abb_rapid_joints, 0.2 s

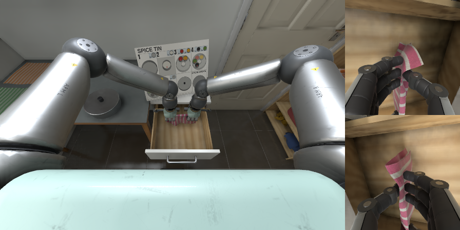R joints 93 24 -125 103 -53 -19 -13, 528 -125 718, 25 0 -97, -97 1 -25, 0, tips 0 -7 144, 23 10 147, 0 10 146, -23 10 147. L joints 95 5 -126 93 -53 -11 -2, 526 14 716, 23 0 -97, 97 -1 23, 0, tips 0 9 144, 23 -8 147, 0 -9 146, -23 -8 147. Torso joints 662. Base. Head 0 58. Camera 125 -1 1374, 53 0 -85, 0 -100 0
T_ROB_R: MoveAbsJ [93.3,24.2,-124.6,103.3,-53.4,-18.7,-13.4], vmax, fine, tool0;
T_ROB_R: g_MoveTo 0.0;
T_ROB_R: Set_thumb [0.0,-7.4,144.2];
T_ROB_R: Set_index [23.0,10.0,146.7];
T_ROB_R: Set_middle [0.0,10.0,145.8];
T_ROB_R: Set_ring [-23.0,9.8,146.5];
T_ROB_L: MoveAbsJ [94.5,4.5,-126.5,93.4,-53.5,-11.2,-2.3], vmax, fine, tool0;
T_ROB_L: g_MoveTo 0.0;
T_ROB_L: Set_thumb [0.0,8.7,144.4];
T_ROB_L: Set_index [23.0,-7.8,146.9];
T_ROB_L: Set_middle [0.0,-8.7,145.8];
T_ROB_L: Set_ring [-23.0,-8.2,147.0];
Set_torso [662.5];
Set_base [0.0,0.0,0.0];
Set_head [0.0,58.0];

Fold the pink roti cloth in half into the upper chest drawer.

T_ROB_R: MoveAbsJ [93.2,23.9,-124.5,103.2,-53.5,-18.7,-13.2], vmax, fine, tool0;
T_ROB_R: Set_thumb [0.0,-1.2,141.5];
T_ROB_R: Set_index [23.0,9.8,146.6];
T_ROB_R: Set_middle [0.0,3.0,143.4];
T_ROB_R: Set_ring [-23.0,9.6,146.5];
T_ROB_L: MoveAbsJ [94.6,4.7,-126.5,93.3,-53.4,-11.1,-2.5], vmax, fine, tool0;
T_ROB_L: Set_thumb [0.0,5.8,143.6];
T_ROB_L: Set_index [23.0,-7.6,146.9];
T_ROB_L: Set_middle [0.0,-2.2,143.0];
T_ROB_L: Set_ring [-23.0,-8.0,147.0];
Set_head [0.1,58.0];
